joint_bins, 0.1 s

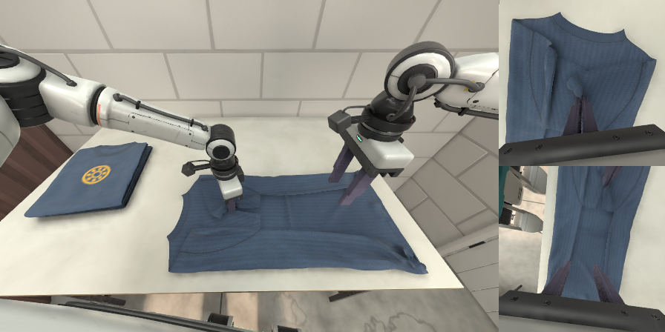R joints 108 43 -98 109 -76 90 -34, 422 -173 172, 0 0 -100, 99 17 0, 55. L joints 105 26 -122 105 97 -63 13, 423 112 24, 0 0 -100, 87 49 0, 4. Torso joints 332. Base. Head 8 46. Camera 150 11 502, 69 10 -72, 14 -99 0

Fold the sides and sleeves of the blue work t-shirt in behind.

128 127 128 128 128 128 129 110 129 129 129 128 129 127 127 0 128 128 128 128 128 128
